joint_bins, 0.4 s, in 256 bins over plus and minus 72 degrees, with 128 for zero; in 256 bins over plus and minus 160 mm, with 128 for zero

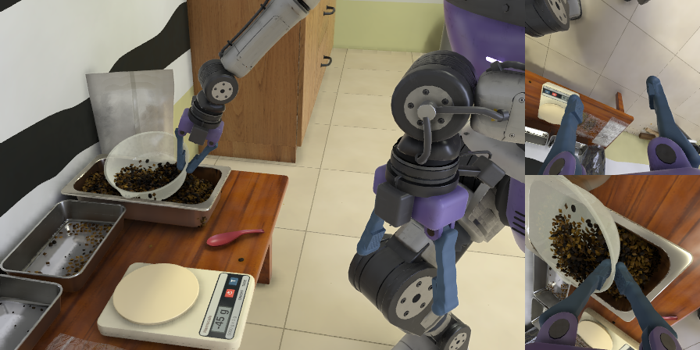R joints -3 36 -12 43 37 -24 -69, 299 -619 105, 28 -27 -92, -77 51 -38, 2. L joints 14 4 -60 87 14 -90 59, 308 -4 257, 0 0 -100, 0 100 0, 100. Torso joints 166. Camera 674 275 636, -46 -73 -51, -84 54 -1

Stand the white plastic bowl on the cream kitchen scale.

109 139 134 145 190 135 88 0 128 128 128 128 128 128 128 255 128
